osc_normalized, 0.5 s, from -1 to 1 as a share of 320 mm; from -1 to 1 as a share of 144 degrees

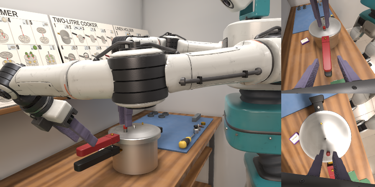R 463 11 179, 0 1 -100, -74 67 0, 28. L 526 193 178, -24 -66 -71, -94 34 0, 60. Base. Camera 194 789 412, 26 -95 -16, -97 -26 -3

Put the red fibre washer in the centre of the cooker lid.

[-0.116, -0.263, 0.057, 0.000, 0.001, -0.064, 0.56, 0.000, 0.000, 0.000, 0.000, 0.000, 0.000, 0.06, 0.000, 0.000, 0.000]
